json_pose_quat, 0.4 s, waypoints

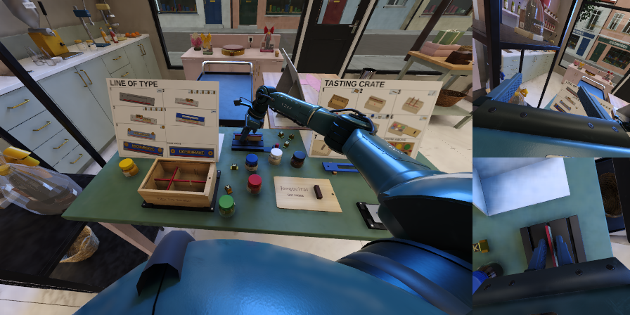R 629 -234 34, 14 36 -92, 92 -39 -1, 20. L 300 381 494, 99 10 -7, 11 -99 8, 110. Base. Head -19 46. Camera 106 -26 477, 66 -23 -72, -32 -95 0
{"right": {"position": [0.629, -0.234, 0.034], "rotation": [0.113, -0.817, -0.541, -0.163], "gripper": 0.020}, "left": {"position": [0.300, 0.381, 0.494], "rotation": [0.006, -0.728, -0.066, -0.682], "gripper": 0.110}, "base": [0.000, 0.000, 0.000], "head": [-0.329, 0.799]}

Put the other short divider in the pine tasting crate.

{"right": {"position": [0.629, -0.234, 0.033], "rotation": [0.112, -0.817, -0.541, -0.164], "gripper": 0.000}}
